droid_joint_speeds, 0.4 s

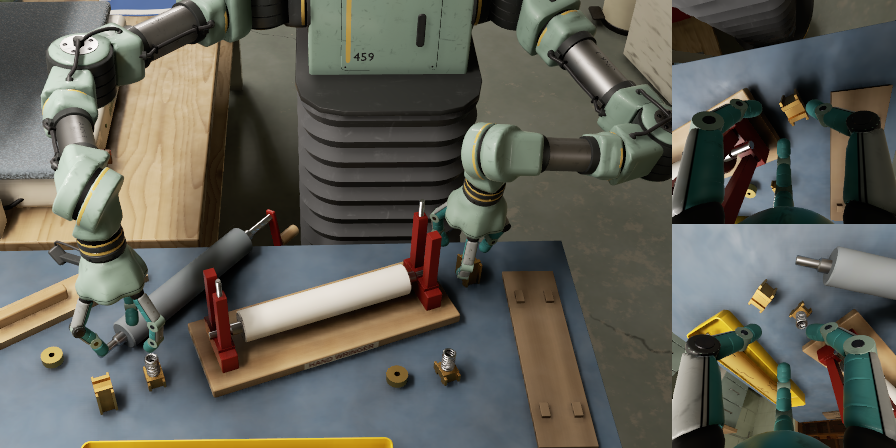R joints 97 47 -96 65 -113 99 46, 619 -388 124, 13 8 -99, -51 86 1, 58, tips 0 -37 146, 32 18 147, -32 18 146. L joints 76 32 -75 113 -132 124 149, 407 107 70, -16 -6 -98, -37 93 0, 58, tips 0 37 147, 31 -19 146, -32 -18 146. Torso joints 400. Base. Camera 1491 -125 1148, -73 2 -68, 2 100 1

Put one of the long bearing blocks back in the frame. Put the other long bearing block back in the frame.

[-0.21, -0.03, 0.07, -0.25, 0.01, -0.23, 0.20, 0.59, 0.000, 0.000, 0.000, 0.000, 0.000, 0.000, 0.000, 0.000, 0.000, 0.00, 0.00, 0.00, 0.00, 0.00, 0.00, 0.00, 0.59, 0.000, 0.000, 0.000, 0.000, 0.000, 0.000, 0.000, 0.000, 0.000, 0.000, 0.000, 0.000, 0.000]
